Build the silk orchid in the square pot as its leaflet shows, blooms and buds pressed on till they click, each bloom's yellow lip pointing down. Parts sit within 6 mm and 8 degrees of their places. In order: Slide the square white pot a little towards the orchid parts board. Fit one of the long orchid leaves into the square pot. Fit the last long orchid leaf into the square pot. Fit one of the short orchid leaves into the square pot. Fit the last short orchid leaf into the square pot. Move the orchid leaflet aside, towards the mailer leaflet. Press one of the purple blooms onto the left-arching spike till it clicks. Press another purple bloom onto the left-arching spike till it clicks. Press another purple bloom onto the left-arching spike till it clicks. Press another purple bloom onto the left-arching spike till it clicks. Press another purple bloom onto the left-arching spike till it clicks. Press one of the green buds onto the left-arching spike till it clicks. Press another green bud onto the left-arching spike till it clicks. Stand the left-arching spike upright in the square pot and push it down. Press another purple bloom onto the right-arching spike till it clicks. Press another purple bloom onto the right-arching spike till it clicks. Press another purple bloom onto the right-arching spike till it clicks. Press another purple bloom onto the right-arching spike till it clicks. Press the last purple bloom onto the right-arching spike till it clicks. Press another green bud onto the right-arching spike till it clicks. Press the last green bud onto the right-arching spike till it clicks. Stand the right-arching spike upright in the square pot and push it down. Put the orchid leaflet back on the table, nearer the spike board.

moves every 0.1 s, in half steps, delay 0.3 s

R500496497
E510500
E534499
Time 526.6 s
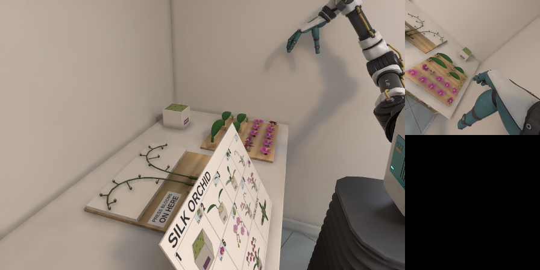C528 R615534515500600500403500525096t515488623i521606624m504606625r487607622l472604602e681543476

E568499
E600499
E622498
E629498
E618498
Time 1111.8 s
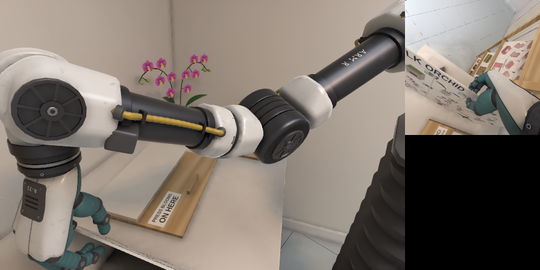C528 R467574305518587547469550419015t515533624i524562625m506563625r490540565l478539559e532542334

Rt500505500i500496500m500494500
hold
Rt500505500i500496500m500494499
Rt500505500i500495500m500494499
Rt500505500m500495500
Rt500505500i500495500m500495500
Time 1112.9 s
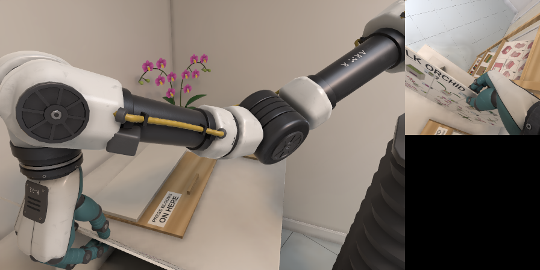C528 R467575304518587546469550419001t515539625i524554626m506555625r490540566l478539560e532542334

Rt503525489r500500497l501500497
Rr500500497l501500497
hold
Rr500500497l500500498
Rl500500498
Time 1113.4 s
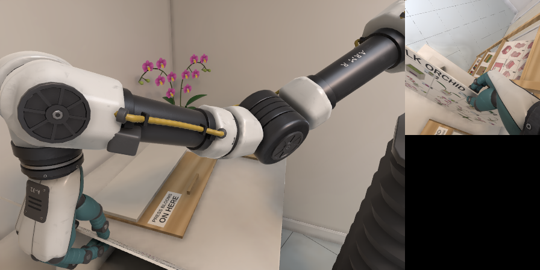C528 R467575305518587547469550419000t516541624i524553625m508553625r490540562l479539556e532542334

Rr500501497
R503494503
R508488514496500502500l500501499
R514482531493500503500
R521474548487500506500m497487493r499501499l500501499
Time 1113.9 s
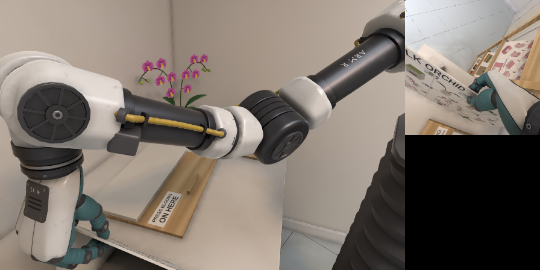C528 R467575305518587546469550419000t516541624i524553625m508553625r490541558l479539553e532542334

R526470559485500506500
R527468567485500506500
R526468565485502505500r500501499l500501499
R526466563483502505500
R527464556483502505500
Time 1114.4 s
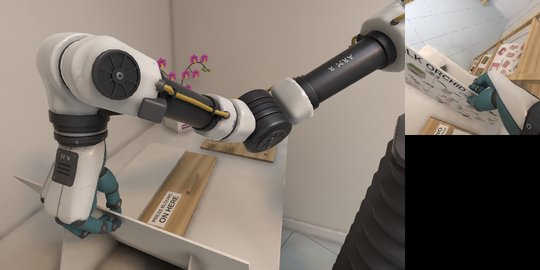C528 R471570315514591538467541415000t515541624i524553625m502553625r490542557l478540552e532547356

R526464543486506504500
R522466525487514501500
R515466500491526500500
R511464480495536498500t501524489i497488495r500501499
R508464473497542497500
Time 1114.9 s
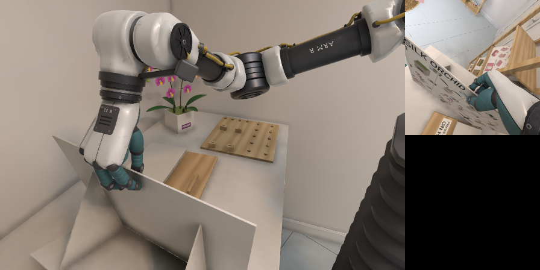C528 R476563327511596526462529412000t516541624i524554625m502552624r490542556l478541551e532529392

R504466479499542498500
R504466489502542499500
R507468497503542501500
R510472502504542500500t501524489i496487494
R511480504504542498500
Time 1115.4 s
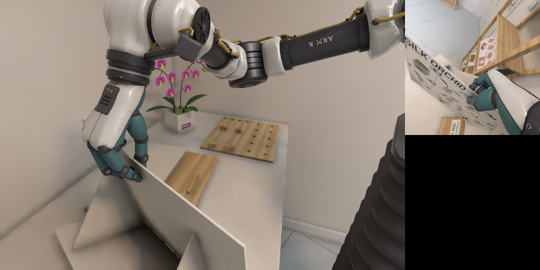C528 R478556323520596519436527429000t515541624i524554625m502552624r490543556l478541551e531529391

R512490501501542497500
R511498500501542497500
R513506499501540497500
R514510496501540497500t500524489m503488493
R514510498500540500500
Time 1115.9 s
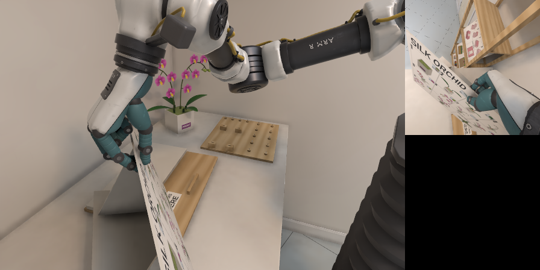C528 R480553323527596512415529457000t515541624i522554625m502551624r490543556l478541551e531531389

R514510502501542502500m502489494
R514506507503538503500t499524489m498493497
R510502509503532503500
R508498508502524504500
R505498507502518504500m498491495
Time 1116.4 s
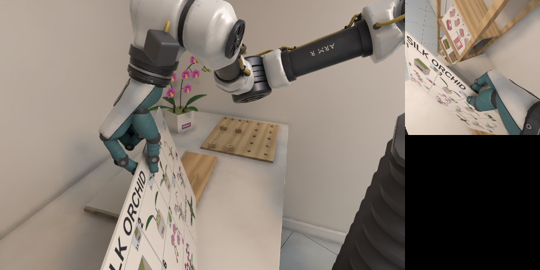C528 R483556324529596502405529491000t515541624i522554625m508552625r490543556l478541551e533537387

R505496502501510502500
R504496500
hold
hold
hold
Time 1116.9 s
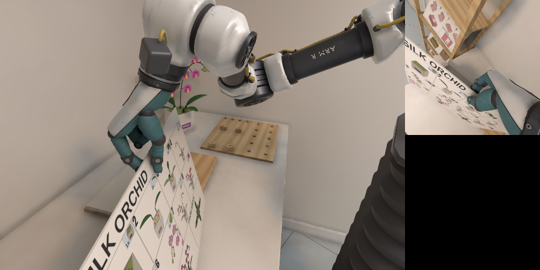C528 R484557325528596499404528502000t515541624i522554625m507553625r490543556l478541551e534538387

Ri499488495m498489494
hold
R500496496
hold
hold
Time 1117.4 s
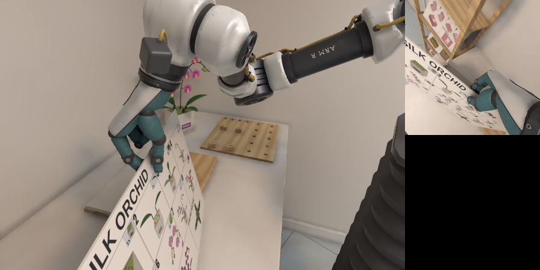C528 R484557325528596500404528502000t514541624i522554625m505553625r490543556l478541551e534538387

hold
hold
B499505496
Rm501488494 B497515487
B495528477
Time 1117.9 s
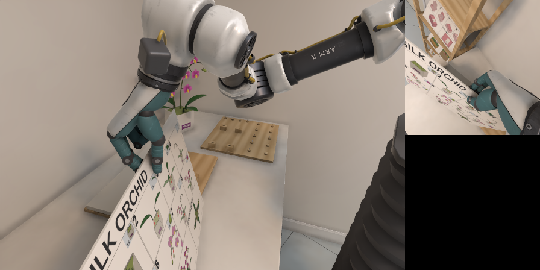C528 R484557325528596500404528502000t514541624i523554625m504553625r490543556l478541551e534539386

B493539469
Rm498489494 B492547462
B491553456
B491558453
B490559452
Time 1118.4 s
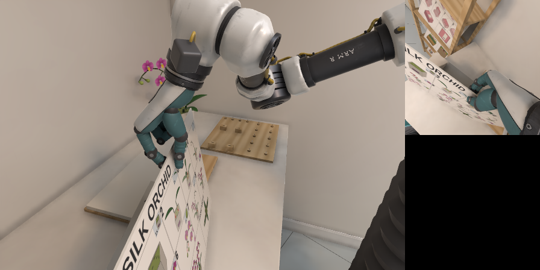C528 R501557331527596497404527511000t515541624i523553625m508553625r490543556l478541551e553539387

B491556454
B492552457
B493545463
B493536469
B495525478
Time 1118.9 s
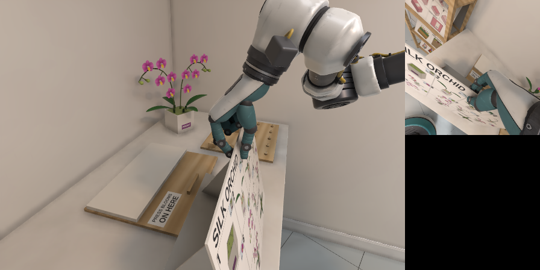C528 R528557337526596492408527527000t515541624i523553625m507553625r490543556l478541551e589539384

B497513489
hold
hold
hold
hold
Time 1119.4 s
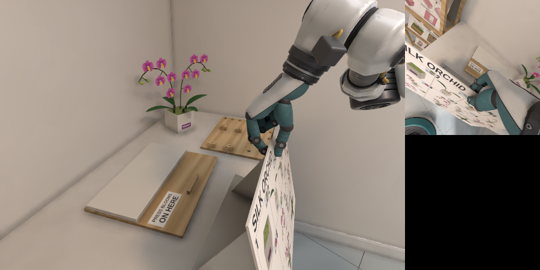C528 R537557339526596491409527532000t515541624i523553625m507553625r490543556l478541551e604538382

hold
R506492492
hold
hold
Rt501524489i498490495m498488493
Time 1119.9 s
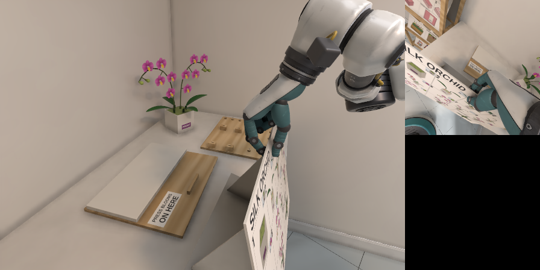C528 R536557339526596491409527532000t515541624i523553625m507553625r490543556l478541551e603539381

R490500501
R481506503500498500500
R470514506503498500500
R461518508503496500500
R460524510
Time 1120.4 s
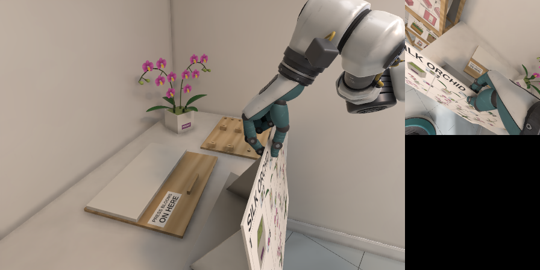C528 R534558340526596491409528532000t515541624i523554624m508553625r490543556l478541551e603541379

R461528511503498500500
R471534510501498499500
R478538506500498497500
R473532509498500491500
R463526513496500487500
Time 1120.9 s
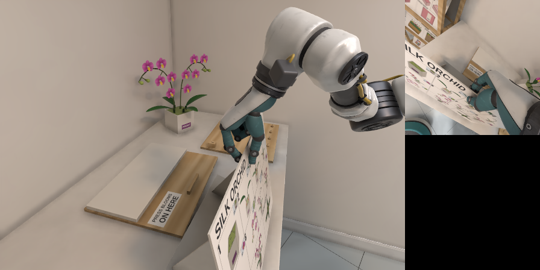C528 R525565342528596493409528530000t515541624i523554624m508553625r490543555l478541551e600547369

R456524514494500481500
R457526512492500480500
R461526511494500481500
R469522507495500483500
R478514506498500489500
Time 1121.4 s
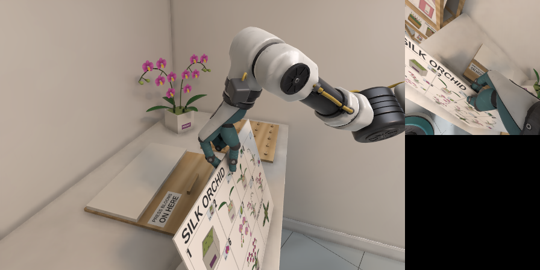C528 R515572346538592489413540528000t515541624i523554624m508552624r490543555l478541551e593546357

R487508504498500491500i499490496m497487493
R494504503
Ri499492497
hold
hold
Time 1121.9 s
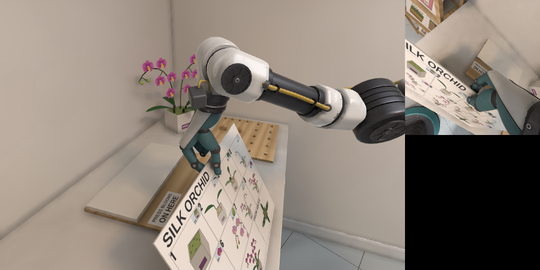C528 R510575347548587486417550527000t515540624i524553624m509552624r490543555l478541551e585539348

R501506499t500513496i499496499m498494497
Rt500501500i500501500m501500500
Rt500498500i500503500m501502500
Rt500497499i500505500m501505500
Rt500492499i501511501m502513500r500499502l500499501
Rt500482499i501517501m500520501r500498506l501498505
Rt500481498i500516501r500499504
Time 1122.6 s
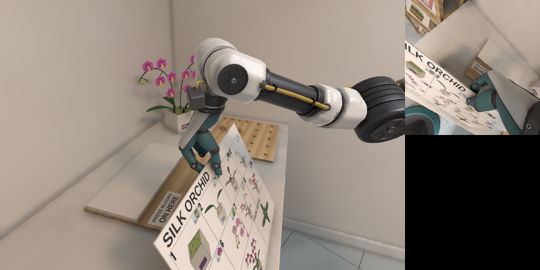C528 R510576347548587486417550527003t515535625i524554624m509553624r490543555l478541551e585539348

Rt500489499i499511500m498511501r500497504
Rt500498500m497504500r500499505l500500502
Rt500503501
R501490501l500500502
R494478503r500500502
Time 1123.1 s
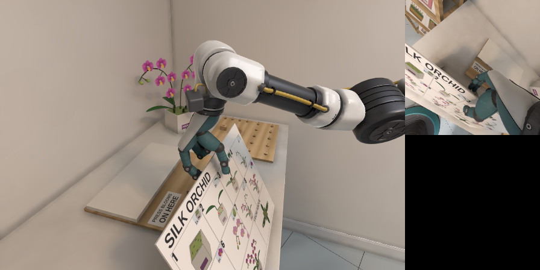C528 R509576347548587486417550527043t515515623i524574625m509574625r490540561l479539556e586540348

R487466504l500500502
R483456505r500500501
R480450505
R478446506l501500501
R480450505
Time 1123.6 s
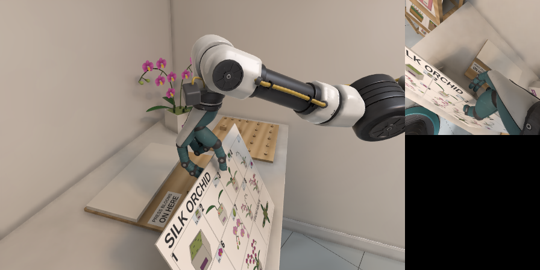C528 R507572348548587486417550527041t515518624i524575625m507575625r490540566l478539558e583535345

R483456505
R487464504
R493472504
R497480503
hold
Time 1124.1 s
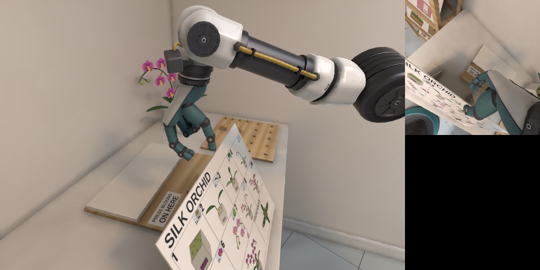C528 R501561350548587486418550527041t515518624i524575625m507575625r490540566l479539559e576522340

hold
hold
hold
hold
R507496499
R508496500
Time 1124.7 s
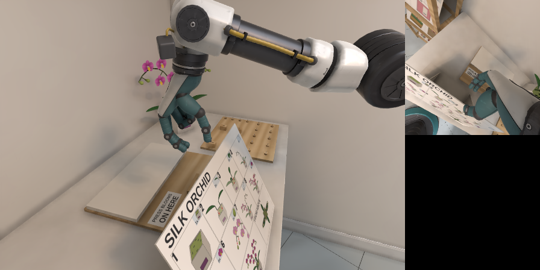C528 R500559350548587486417550527041t515518624i524575625m507575625r490540566l479539559e575518338

hold
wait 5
R507496499
hold
hold
hold
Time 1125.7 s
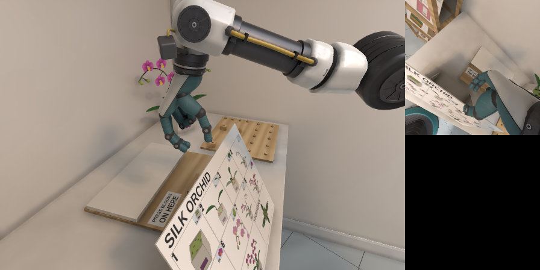C528 R500559350548587486417550527041t515518624i524575625m507575625r490540566l479539559e576519339

hold
hold
hold
hold
hold
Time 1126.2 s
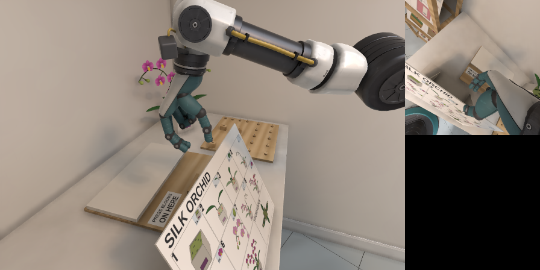C528 R500559350548587486417550527041t515518624i524575625m507575625r490540566l479539559e576520339

hold
hold
hold
hold
hold
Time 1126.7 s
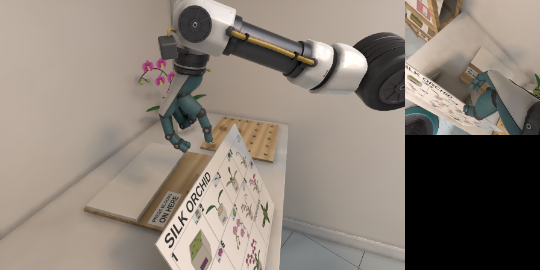C528 R500559350548587486417550527041t515518624i524575625m507575625r490540566l479539559e576520339

done
